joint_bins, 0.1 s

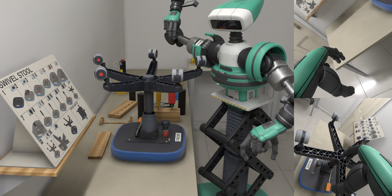R joints 152 83 -83 128 127 -91 18, 273 -210 553, 6 4 -100, 75 65 7, 72, tips 15 3 125, 24 90 126, 6 90 125, -10 41 66, -22 39 59. L joints 17 57 28 83 78 -95 -49, 439 542 258, 1 0 -100, -82 57 0, 72, tips 15 -3 124, 24 -90 125, 7 -90 125, -10 -40 66, -21 -39 59. Torso joints 250. Base. Camera 1200 1164 777, -46 -83 -32, -87 49 -2

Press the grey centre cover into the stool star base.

131 126 127 126 129 126 129 192 128 128 128 128 128 128 128 128 128 128 128 128 128 128 128 128 128 128 128 128 128 128 192 128 128 128 128 128 128 128 128 128 128 128 128 128 128 128 128 128 128 128
